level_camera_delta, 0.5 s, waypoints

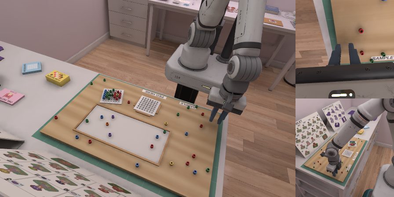R 290 481 418, 0 100 1, -93 0 37, 18. Camera 528, 6 69 72, 100 -8 0

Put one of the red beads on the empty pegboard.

R470500545500500500500
